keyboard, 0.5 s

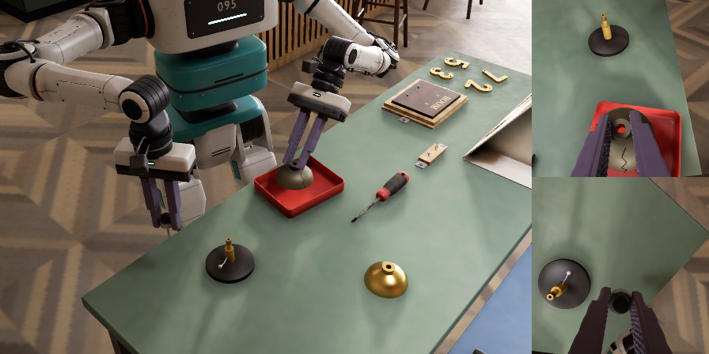R -191 690 731, 1 100 0, -98 1 20, 25. L 55 726 955, -39 74 -55, -81 1 58, 23. Base. Camera 1677, -1 63 78, 100 1 0

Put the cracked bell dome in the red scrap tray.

R> x25 L> d10 f5 w15 q1 x23
